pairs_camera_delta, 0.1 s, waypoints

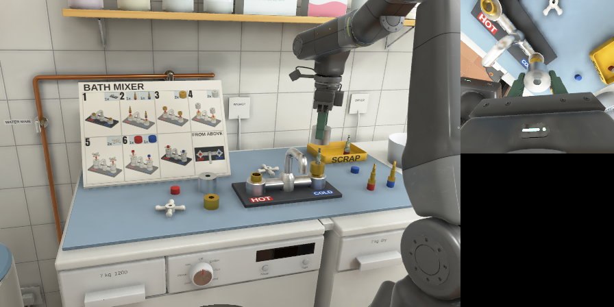R 246 -59 992, -3 93 35, 33 -32 89, 49. Base. Camera 471, 3 -93 -36

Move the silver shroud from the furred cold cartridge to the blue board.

position x=-3 y=-9 z=+25 rotation rx=-0.2 ry=+6.5 rz=+2.5 grip=-10 | base forward=+0 left=+0 turn_left=+0.0
